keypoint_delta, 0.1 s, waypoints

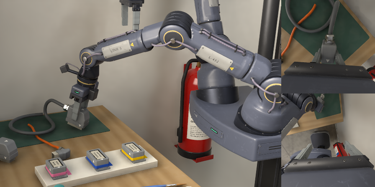R -27 327 1623, 0 100 0, -33 0 94, 110. L -196 621 1510, -23 97 10, 38 0 92, 40. Camera 677, 1 34 94, 100 -3 0

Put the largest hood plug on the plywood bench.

R500500500500500500500500500 L500500499515499538486500463
